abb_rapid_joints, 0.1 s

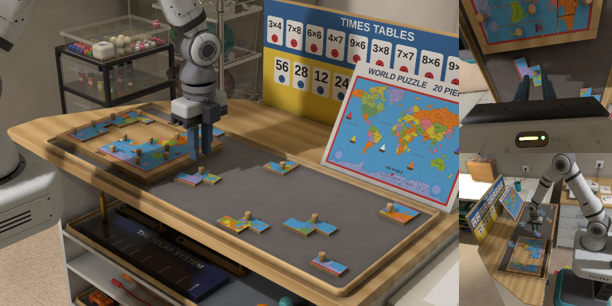R joints 15 33 123 0 24 75, 476 -114 65, -1 0 -100, 100 -1 -1, 22. Torso joints 506. Base. Camera -355 -1034 667, 63 64 -44, 71 -71 0
MoveAbsJ [15.4,32.8,123.4,0.4,24.2,74.9], vmax, fine, tool0;
g_MoveTo 22.3;
Set_torso [505.9];
Set_base [0.0,0.0,0.0];

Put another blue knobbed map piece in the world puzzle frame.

MoveAbsJ [15.5,33.0,123.5,0.2,23.7,75.0], vmax, fine, tool0;
